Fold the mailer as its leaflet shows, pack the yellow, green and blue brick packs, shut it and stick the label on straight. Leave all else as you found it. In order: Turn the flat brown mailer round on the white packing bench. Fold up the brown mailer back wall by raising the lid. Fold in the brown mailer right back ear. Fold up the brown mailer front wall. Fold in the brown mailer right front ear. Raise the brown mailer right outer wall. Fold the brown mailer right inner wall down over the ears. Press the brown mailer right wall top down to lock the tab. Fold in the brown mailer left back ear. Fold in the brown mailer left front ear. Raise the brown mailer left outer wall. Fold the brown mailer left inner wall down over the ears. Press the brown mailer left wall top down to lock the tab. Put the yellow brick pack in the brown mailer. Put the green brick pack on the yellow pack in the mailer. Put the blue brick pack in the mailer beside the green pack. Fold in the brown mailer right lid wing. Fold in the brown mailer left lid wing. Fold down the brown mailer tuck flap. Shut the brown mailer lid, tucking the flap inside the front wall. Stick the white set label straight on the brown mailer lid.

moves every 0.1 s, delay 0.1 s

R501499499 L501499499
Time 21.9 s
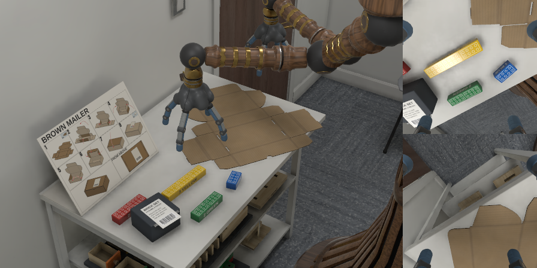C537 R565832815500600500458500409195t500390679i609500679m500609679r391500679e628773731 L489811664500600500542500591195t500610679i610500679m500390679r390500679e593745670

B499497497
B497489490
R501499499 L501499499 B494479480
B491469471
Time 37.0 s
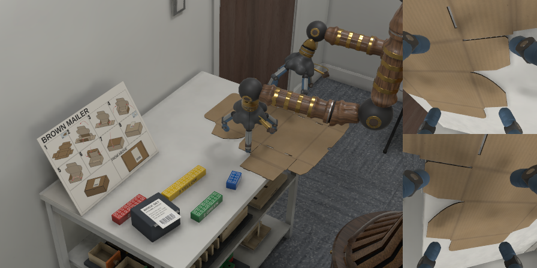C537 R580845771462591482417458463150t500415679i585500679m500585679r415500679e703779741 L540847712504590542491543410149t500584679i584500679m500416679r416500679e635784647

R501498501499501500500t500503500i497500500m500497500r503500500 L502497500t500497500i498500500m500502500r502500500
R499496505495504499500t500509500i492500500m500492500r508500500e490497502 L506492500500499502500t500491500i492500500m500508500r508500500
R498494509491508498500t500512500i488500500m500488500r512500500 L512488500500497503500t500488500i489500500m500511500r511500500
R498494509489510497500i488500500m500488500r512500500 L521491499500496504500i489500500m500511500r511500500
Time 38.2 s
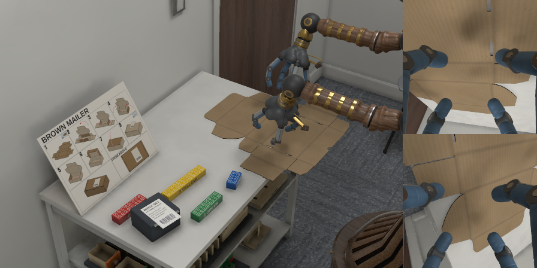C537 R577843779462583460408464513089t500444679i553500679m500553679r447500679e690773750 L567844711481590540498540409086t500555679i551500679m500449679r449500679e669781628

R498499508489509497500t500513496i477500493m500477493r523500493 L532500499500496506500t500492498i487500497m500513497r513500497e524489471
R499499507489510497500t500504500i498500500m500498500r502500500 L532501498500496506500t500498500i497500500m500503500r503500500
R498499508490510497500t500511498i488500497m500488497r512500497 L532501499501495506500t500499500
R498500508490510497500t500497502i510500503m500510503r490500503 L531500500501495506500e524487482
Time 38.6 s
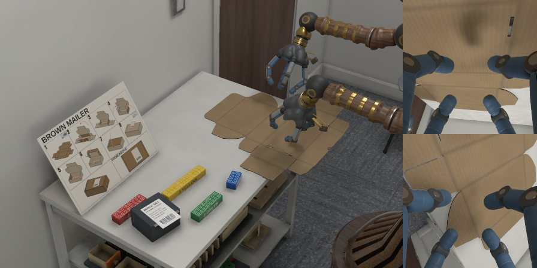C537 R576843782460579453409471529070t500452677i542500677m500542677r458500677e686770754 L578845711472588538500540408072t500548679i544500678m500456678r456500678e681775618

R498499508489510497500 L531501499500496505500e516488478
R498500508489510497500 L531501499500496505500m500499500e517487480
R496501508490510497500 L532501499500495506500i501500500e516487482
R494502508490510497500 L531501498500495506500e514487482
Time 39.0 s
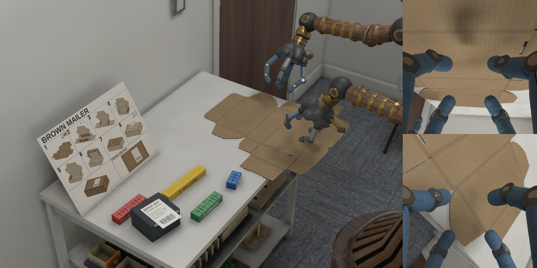C537 R574843786456572447414483549079t500450679i549500678m500549678r451500678e682767758 L593845711461585535504540409074t500547679i547500679m500453679r453500679e689770609

R493504508490509497500 L530502499500496505500e510489484
R489507507493506498500 L522506499500497504500e504493489
R485510506496504499500 L513511500e497498493
R482511505498503499500 L508513500500499501500e494501495
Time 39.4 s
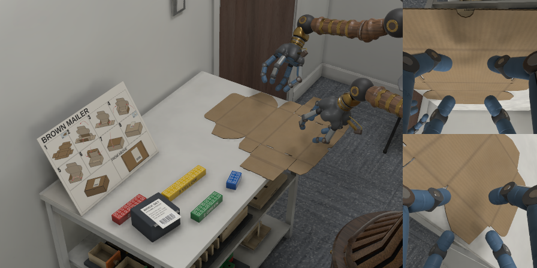C537 R570845788453567443419492558080t500450679i549500679m500549679r451500679e674758766 L602847711454583533506540409075t500547679i547500679m500453679r453500679e692766603

R487508503 L505510499500499501500e495501497
L503504499
hold
hold
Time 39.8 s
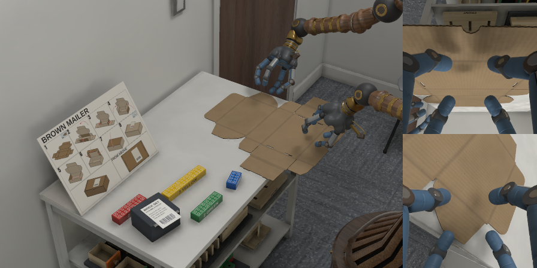C537 R565849790452567443420494560080t500450679i549500679m500549679r451500679e669752771 L603850711453582533506540409075t500547679i547500679m500453679r453500679e691766602

hold
hold
hold
R502498500 L499501499
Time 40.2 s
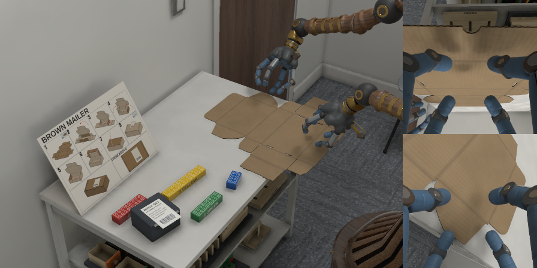C537 R565848790452567443420493560080t500450679i549500679m500549679r451500679e670752771 L604850711453582533506540409075t500547679i547500679m500453679r453500679e691766602

L499501499
hold
hold
R503499501500501500500 L500504500
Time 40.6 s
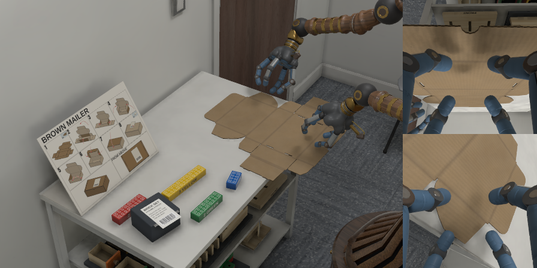C537 R565848790452567443420493560080t500450679i549500679m500549679r451500679e670753770 L603851711453582533507540409075t500547679i547500679m500453679r453500679e690766603

R505499504500502500500 L500509500500501500500
L500511501
L500511501
L500511500500501500500
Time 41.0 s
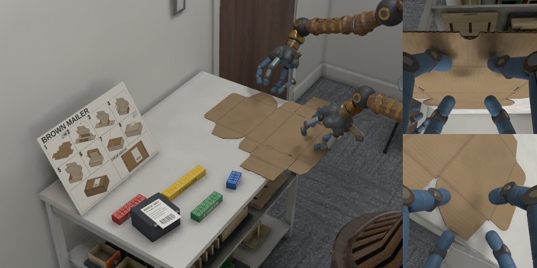C537 R566848791451567444421493561080t500450679i549500679m500549679r451500679e671754769 L603854711454582533506540409074t500547679i547500679m500453679r453500679e689767604

R500499498 L499510500
R495499492 L500506500
R490499485 L500502500
R488498482 Lt500501501
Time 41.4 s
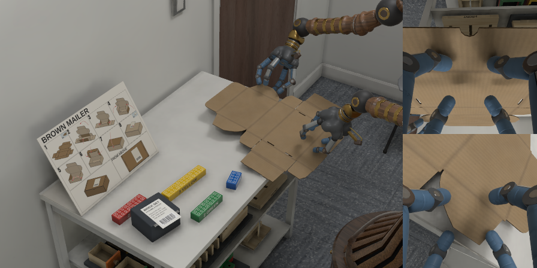C537 R564848788451567444421494561080t500450679i549500679m500549679r451500679e670754768 L602858711454582533505540408074t500546679i547500679m500453679r453500679e688768604

R490497483500500501500 L500498500t500498501i497500500m500503500r503500500
R497492488499499504500 L498486504501501501500t500493500i491500500m500509500r509500500
R503488494498497507500 L493476510t500494500i495500500m500505500r505500500
R504490498498497506500 L484481523502500502500t500486495i481500493m500519493r519500493
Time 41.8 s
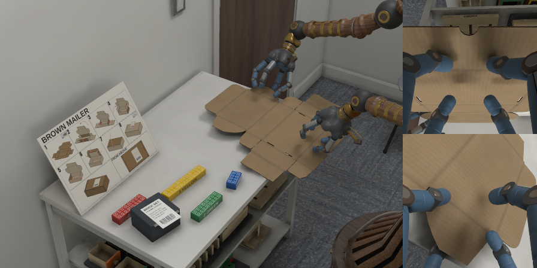C537 R561846783450565443420491560080t500450679i549500679m500549679r450500679e672757764 L601854713454582534504541409064t500542679i542500679m500458679r458500679e687768604

L476491536503500504500t500475488i465500482m500535482r535500482
R501499500499500501500 L473499540503500504500t500498501i498500501m500502501r502500501
L475502536503500504500t500504503i504500504m500496504r496500504
L486508522t500495499i494500499m500506499r506500499
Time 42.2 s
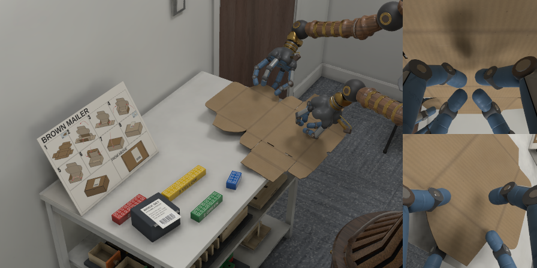C537 R562845783448562441420489559080t500450679i549500679m500549679r450500679e672757765 L590851727450578537502544410032t500528675i524500673m500476673r477500673e678776615

L497512507501500501500t500504503i507500504m500493504r492500504
L501510499t500506503m500491504r491500504
R503497499500500501500 L502507498t500509504
R507491498500496507500r501500500 L501506499t500506503
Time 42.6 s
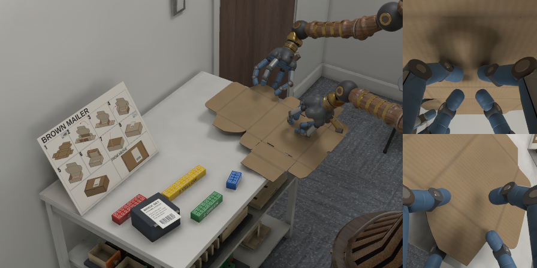C537 R562845783448561441420489559080t500450679i549500679m500549679r449500679e672758764 L588855731448577538501545411042t500530677i531500678m500468678r468500678e677777617

R511485497499492513500 L501508499t500507503i504500501
R514482497499491516500 Lt500508503i505500501
R515482497499491517500 Lt500509503
R515484496499491517500r504500499 Lt500511504i507501502
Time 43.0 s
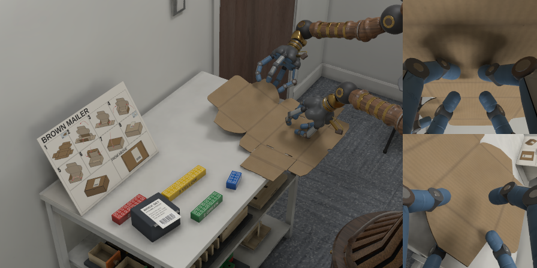C537 R566838781444551434417474550080t500450679i549500679m500549679r447501680e677761763 L588856731448577538501545411044t500529676i531499677m500466679r466500679e676777618

R516484496499492517500r505499499 Lt500512505
R518485494500492517500r506499499 Lt500513505i508502503
R519485493501493517500 Lt500514505
R520485491502494517500r507498498 Lt500515506i509502504
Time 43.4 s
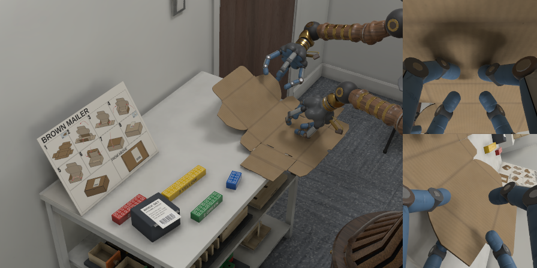C537 R574831779441534427423450539080t500450679i549500679m500549679r448501680e683765762 L588856732448577538501545411045t500530677i532500677m500466679r466500679e676777618

R521485489503494517500 Lt500515506i510501504
R522487488504495518500r507499498 Lt500516506i510501504
R523490487504496518500r507500498
R524492486504496518500 Lt500516505i510501503
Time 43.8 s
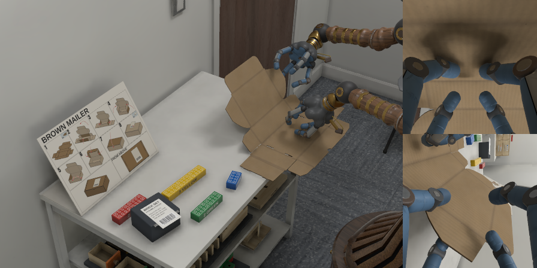C537 R582826775439524424434431531080t500450679i549500679m500549679r449499679e692772755 L588855732448577538501545411047t500532678i533500678m500466679r466500679e676777618

R524493485505497518500 Lt500516505
R525494483506499517500r506500498 Lt500517505i510501503
R526496481507500517500
R527499480508500517500r506501498 Lt500517505i510501503
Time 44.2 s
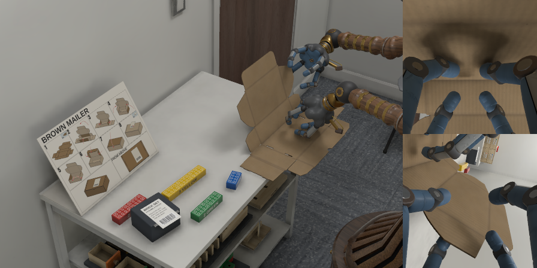C537 R593823768436515424454414522080t500450679i549500679m500549679r451499679e704778746 L588855732448577538501545411048t500533678i534500679m500466679r466500679e676777618

R527501480508500517500r505501499
R526504480509499516500 Lt500517505
R526507480511498515500 Li510500503
R525510480512498514500
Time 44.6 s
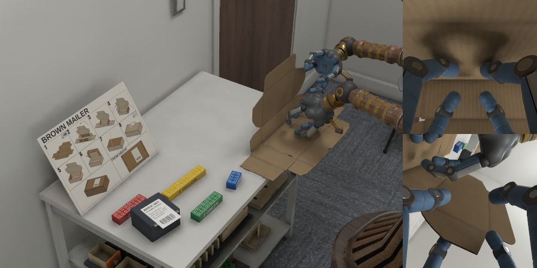C537 R604824760434509425476403509080t500450679i549500679m500549679r452500678e717783738 L588855732448576538501546411048t500534678i534500679m500466679r466500679e676777618

R523511482511498513500r503501499
R515507489507499508500
Rr502500500
R500500499r501500500 Li509501503
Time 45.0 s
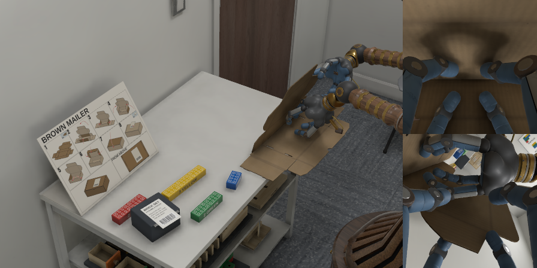C537 R612827755434509426492400495080t500450679i549500679m500549679r452500678e724784735 L588855732448576538501546411049t500534678i535500679m500466679r466500679e676777618

hold
R498499500499500499500r501500500
R490494506494500494500
R481490513490501489500r500499500
